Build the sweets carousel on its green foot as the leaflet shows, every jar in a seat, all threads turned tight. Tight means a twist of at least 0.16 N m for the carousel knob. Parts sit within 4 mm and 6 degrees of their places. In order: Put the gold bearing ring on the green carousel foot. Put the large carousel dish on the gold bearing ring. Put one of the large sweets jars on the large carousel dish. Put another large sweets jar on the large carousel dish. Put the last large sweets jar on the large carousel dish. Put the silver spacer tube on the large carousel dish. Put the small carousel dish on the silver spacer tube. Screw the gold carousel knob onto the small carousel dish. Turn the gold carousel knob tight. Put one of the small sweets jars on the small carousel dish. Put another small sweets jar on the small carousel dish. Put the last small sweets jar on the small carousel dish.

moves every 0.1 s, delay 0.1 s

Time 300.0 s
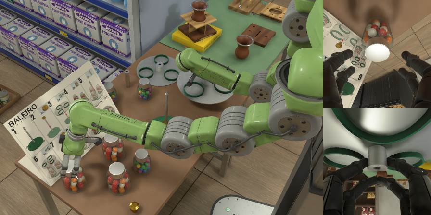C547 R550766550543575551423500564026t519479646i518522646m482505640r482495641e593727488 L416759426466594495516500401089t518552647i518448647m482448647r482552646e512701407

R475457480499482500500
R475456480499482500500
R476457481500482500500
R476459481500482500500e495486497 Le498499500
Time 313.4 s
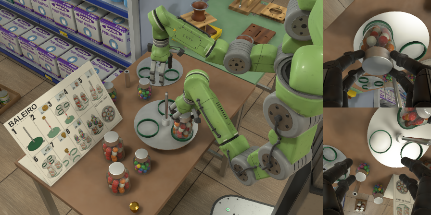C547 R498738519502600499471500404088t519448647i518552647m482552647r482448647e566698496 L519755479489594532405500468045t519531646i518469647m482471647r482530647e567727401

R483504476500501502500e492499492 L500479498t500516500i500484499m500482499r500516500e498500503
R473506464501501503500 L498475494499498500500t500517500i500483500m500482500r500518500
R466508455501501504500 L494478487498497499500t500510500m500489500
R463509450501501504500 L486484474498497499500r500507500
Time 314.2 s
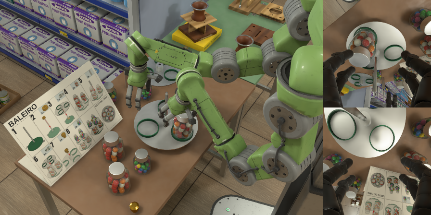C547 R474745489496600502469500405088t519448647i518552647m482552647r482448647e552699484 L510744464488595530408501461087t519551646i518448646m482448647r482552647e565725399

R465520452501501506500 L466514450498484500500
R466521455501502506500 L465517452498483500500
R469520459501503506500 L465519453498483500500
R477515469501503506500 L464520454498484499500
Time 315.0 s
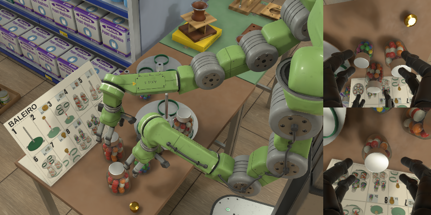C547 R450758459484599506464500407088t519448647i518552647m482552647r482448647e536691469 L480759423482597519431501428087t519551646i518448646m482448647r482552647e560727392

L487508480498495500500
L494504490
hold
hold
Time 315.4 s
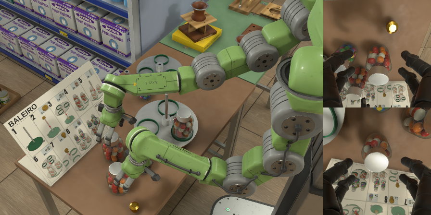C547 R450758459483598506464500407088t519448647i518552647m482552647r482448647e537692469 L473763413482597516436501423087t519551646i518448646m482448647r482552647e556726391

hold
hold
R501499501
R501499502 L501499502
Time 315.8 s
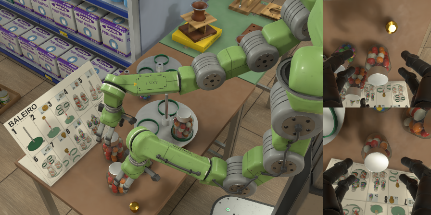C547 R450758459483598506464500407088t519448647i518552647m482552647r482448647e537692469 L473763413482597515436500423087t519551646i518448646m482448647r482552647e557727391

hold
hold
R502501501t500501500
R503508501t500506500i500495500m500495500r500505500
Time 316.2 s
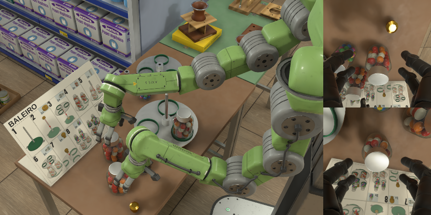C547 R450758459483598506464500407088t519448647i518552647m482552647r482448647e536691469 L473763414482597515436500423087t519551646i518448646m482448647r482552647e556727392

R503515502t500512500i500489500m500489500r500511500
R503519501i500489500m500489500r500511500
R502517501500501500500t500507500i500489500m500489500r500511500
R502511501t500504500i500488500m500488500r500512500
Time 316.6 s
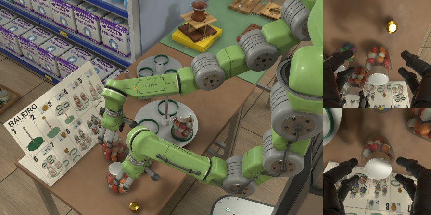C547 R450765460484598506464500407067t519459647i518542647m482543647r482457647e536692470 L473763414482597515436500423087t519551646i518448646m482448647r482552647e556727392

R501504500t500503500i500488500m500488500r500512500
Rt500507500i500488500m500488500r500512500
R502499501t500512500i500487500m500488500r500512500
R502499501t500512500i500487500m500487500r500513500
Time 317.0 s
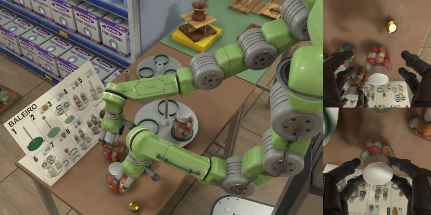C547 R450768460484599506464500407049t519464647i518530647m482530647r482470647e535691469 L473763414482597515436500423087t519551646i518448646m482448647r482552647e556727392

Rt500513499i500501499m500501499r500501499
Rt500503499i500493498m500494498r500507498
R502498501t500509497i500483494m500484494r500517494
R501490501t500511496i500475492m500476492r500521493
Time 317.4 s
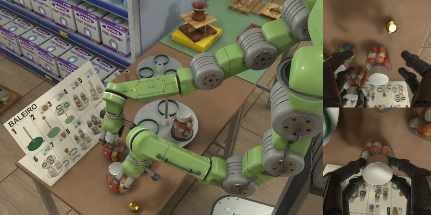C547 R450768460484598506464500407040t519472647i518529647m482529647r482472647e535691469 L473763414482597515436500423087t519551646i518448646m482448647r482552647e556727392

R502480502500501500500i500477493m500478494
R505472509500506501500t499513496i500476492m500478493r500523492
R510469518500511501500t499515495i500475491m500476492r500526491
R515465531500514501500t499517495i500472490m500474491r500528490
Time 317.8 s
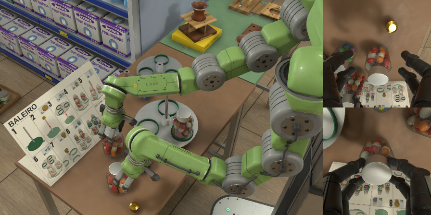C547 R451760462484598507458500409038t519472647i518526647m482526646r482472647e537693470 L472763414482597515436500423087t519551646i518448646m482448647r482552647e556727392

R519461541501515501500
R523463548501515500500
R525467550500513500500t500517494i500473490
R528474552500512499500
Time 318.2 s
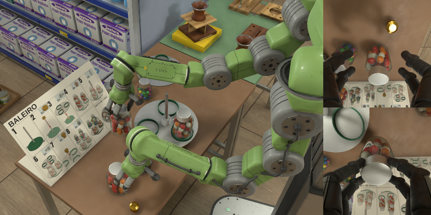C547 R459746480484598511440499420037t519472646i518526647m482526646r482472647e544699477 L473763414482597515436500423087t519551646i518448646m482448647r482552647e556727392

R533481552500512498500
R539490550500511498500
R544498546500510498500
R550506538500511498500
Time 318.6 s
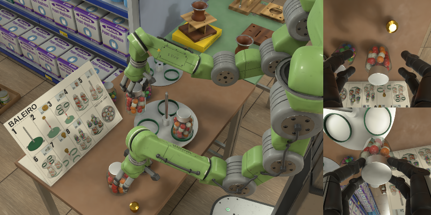C547 R474740501487598512428499430037t519473646i518526647m482526646r482472647e554703486 L472763414482597515436500423087t519551646i518448646m482448647r482552647e556727392

R554512530500511499500
R555516519500511499500
R552518511500511499500
R540514505501511499500
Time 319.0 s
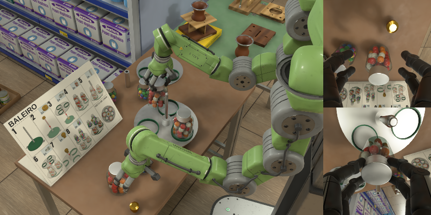C547 R496746512489599513418499443037t519473646i518526647m482526646r482472647e571712489 L473763414482597515436500423087t519551646i518448646m482448647r482552647e556727392

R525509502501509499500 L501500500
R511504500500506499500
hold
R501499500
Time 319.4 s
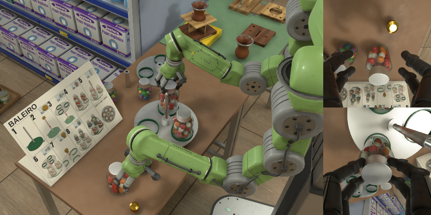C547 R506750513491599514412499452037t519473646i518526647m482526646r482472647e581716488 L473763414482597515436500423087t519551646i518448646m482448647r482552647e556727392

hold
hold
hold
R502498498
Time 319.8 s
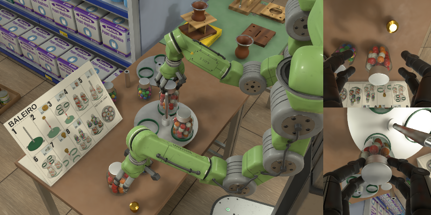C547 R506750513492599515412500452037t519473646i518526647m482526646r482472647e581716488 L473763414482597515436500423087t519551646i518448646m482448647r482552647e556727392

hold
hold
hold
R500500499
R499502499
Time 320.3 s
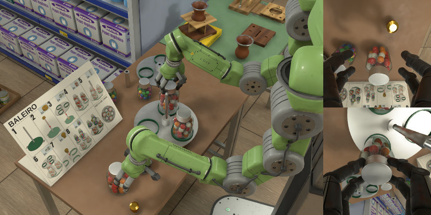C547 R506750512492599515412500452037t519473646i518526647m482526646r482472647e581716488 L473763414482597515436500423087t519551646i518448646m482448647r482552647e556727392

R500505499
R501507499
R501507499
R501506500
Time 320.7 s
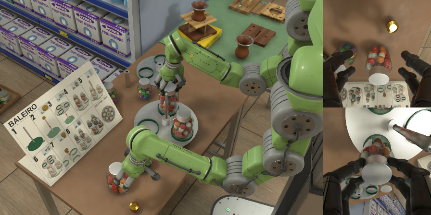C547 R505753512492599514412500452037t519473646i518526647m482526646r482472647e581717487 L473763414482597515436500423087t519551646i518448646m482448647r482552647e556727392

R501504500
hold
hold
R502500500t499513496i501479493m501480494r501521493 L491494506497495495500
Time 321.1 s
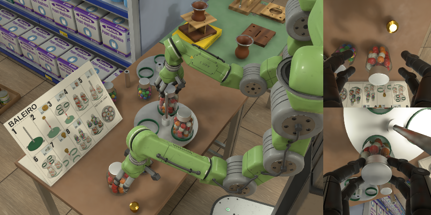C547 R505755512492599514412500452037t519473646i518526647m482526646r482472647e582718487 L473763414482597515436500423087t519551646i518448646m482448647r482552647e556727392

R501500500501501500500t500504499i500493498m500493498r500508498 L480489513494489491500
Rt500499500i500501500m500501500r500499500 L469487520493484490500
R500499500500499499500t500499500r500499500 L466490523494481490500
Rt500499500i500502500m500502500r500499500 L475493518495484491500
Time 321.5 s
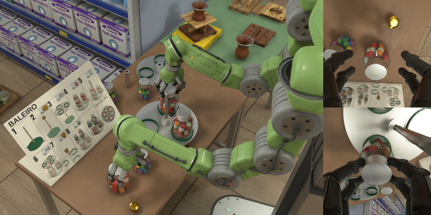C547 R505755512491598515412500453039t519471646i518527647m482527647r482471647e582718487 L465760419490599506448500414087t519551646i518448646m482448647r482552647e543721397

R502497500t500498500i500502500m500502500r500499500 L487496509497489493500
R503488499t500495500i500507500m500507500r500495500 L496498503499494497500
R502479500t499488500i500514500m500512500r500489500
R497477506502498501500i500512500m500512500 L502499499500500500500
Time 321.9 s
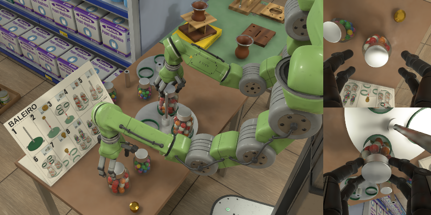C547 R505754512492599515412500452044t519469647i518529647m482529647r482469647e581717487 L458759424500600500464500407087t519551646i518448646m482448647r482552647e530714402

R490479515503497502500t499494500m500508500
R478483528504496502500
R468488540505496503500i500501500e471487515 Le499501500
R462497545506495504500
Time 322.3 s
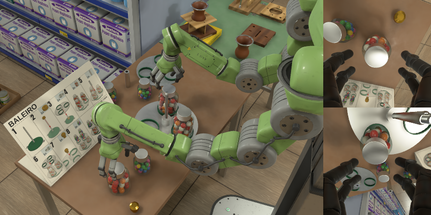C547 R502745517490598518414500449066t518459647i518541647m482540647r482459647e576713490 L458758424501600500464500407087t519551646i518448646m482448647r482552647e529714402

R459507545507495505500
R459516543508494506500
R459522541508493507500
R459526539508492508500
